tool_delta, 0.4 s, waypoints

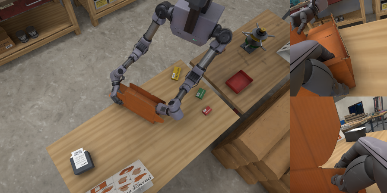R -109 1327 581, 59 51 -63, -59 -27 -76, 0, tips 15 40 123, 21 52 126, 5 50 125, -11 48 122, -28 47 109. L 196 1365 558, 6 96 27, 90 7 -43, 16, tips 15 -28 127, 22 -60 124, 5 -59 125, -12 -61 121, -31 -61 110. Base. Camera 2190, 4 90 43, 100 -5 0

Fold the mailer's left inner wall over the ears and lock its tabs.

R494496499500499501500t501533483i497468480m500495498r500497499l503498499 L504498522505504497485t501478494i500500500m500501500r500500500l500502499 B500500500
